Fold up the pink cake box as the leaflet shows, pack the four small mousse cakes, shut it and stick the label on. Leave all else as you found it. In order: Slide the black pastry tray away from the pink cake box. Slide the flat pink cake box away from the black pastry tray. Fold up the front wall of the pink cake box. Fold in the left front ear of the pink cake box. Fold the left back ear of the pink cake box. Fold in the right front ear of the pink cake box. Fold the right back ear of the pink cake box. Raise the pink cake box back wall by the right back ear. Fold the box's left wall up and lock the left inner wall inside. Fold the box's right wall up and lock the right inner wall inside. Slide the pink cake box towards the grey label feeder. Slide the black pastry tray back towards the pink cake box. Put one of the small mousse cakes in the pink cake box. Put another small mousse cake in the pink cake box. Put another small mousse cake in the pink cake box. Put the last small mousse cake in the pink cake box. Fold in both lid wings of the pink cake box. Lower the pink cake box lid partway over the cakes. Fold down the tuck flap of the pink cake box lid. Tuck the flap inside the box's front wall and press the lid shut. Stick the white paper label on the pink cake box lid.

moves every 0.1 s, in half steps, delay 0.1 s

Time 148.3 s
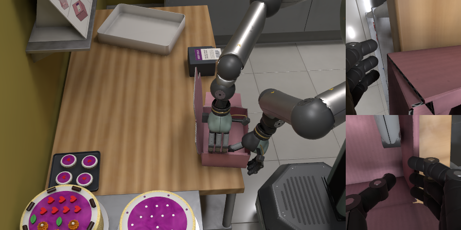C546 R530772470499599485491485402017t500481645i523515645m500515645r477515646e569677539 L552794467461591489408462514067t500543645i523459647m500459647r477460646e576681415

R502534504i500506503m500506503
R502536504
Ri500507504m500507503r500506503
Ri500508504 Lt500494500
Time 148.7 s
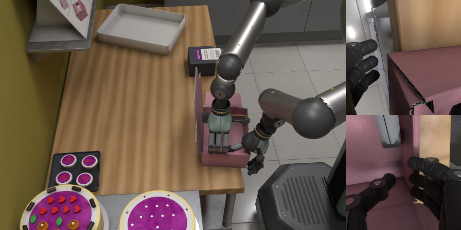C546 R530772470499599484491484402016t500481645i523514645m500515645r477515645e569677540 L552794467461591489408462514067t500544645i523459647m500459647r477460646e576681415

Rm500508504r500507503
Ri500509504
Rm500508504
R503534502i500509504m500508504r500507504
R503524502i500510504m500509504r500507504
